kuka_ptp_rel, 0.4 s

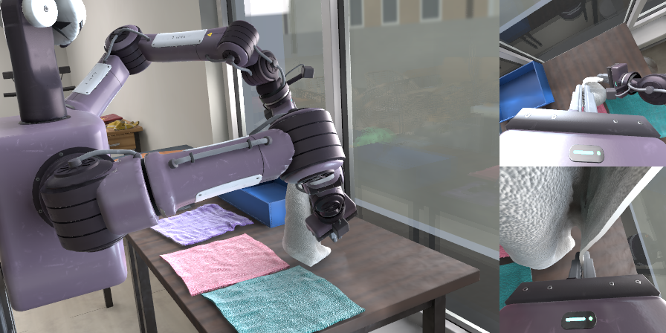R joints 100 16 -120 78 -24 1 -110, 657 55 67, 45 50 -74, 89 -15 44, 3. L joints 133 23 -116 89 -70 13 -54, 616 107 297, 50 0 -87, -42 -87 -24, 3. Torso joints 652. Base. Camera -5 -877 544, 42 87 -25, 89 -45 -8

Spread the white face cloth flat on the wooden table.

R: PTP_REL {A1 0.60, A2 0.68, A3 0.11, A4 1.09, A5 -0.89, A6 -0.67, A7 0.86}
R: GRIP(0.0)
L: PTP_REL {A1 -0.01, A2 0.04, A3 0.02, A4 0.14, A5 0.01, A6 -0.07, A7 0.09}
L: GRIP(4.8)
